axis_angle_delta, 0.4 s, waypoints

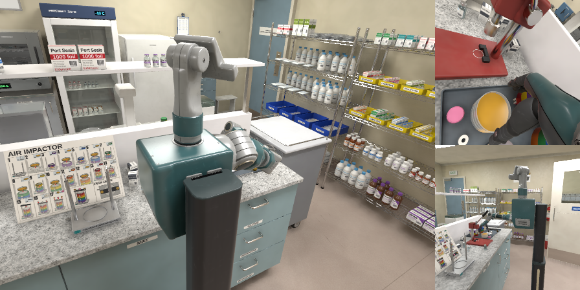R 584 -370 84, -1 1 -100, 67 74 0, 96, tips 15 -12 123, 21 106 124, 4 106 125, -13 107 122, -28 104 102. Base. Camera -486 223 789, 77 -45 -45, -48 -87 5

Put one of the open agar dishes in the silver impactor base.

position: -1.0 0.1 -3.5; thumb: 0.0 0.0 0.0; index: 0.0 0.0 0.0; middle: 0.0 0.0 0.0; ring: 0.0 0.0 0.0; little: 0.0 0.0 0.0
base: 0.0 0.0 0.0
